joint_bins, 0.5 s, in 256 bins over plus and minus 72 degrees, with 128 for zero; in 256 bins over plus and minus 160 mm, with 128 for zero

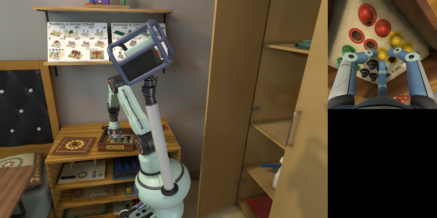R joints 67 29 108 15 41 13, 158 -444 35, 0 0 -100, -3 -100 0, 28, tips 0 -23 146, 19 11 146, -19 11 146. Torso joints 169. Base. Camera 86 1085 858, -18 -91 -36, -98 19 1

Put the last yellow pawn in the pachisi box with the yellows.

140 122 121 125 144 121 56 128 128 129 128 128 128 126 129 129 128 128 128 128
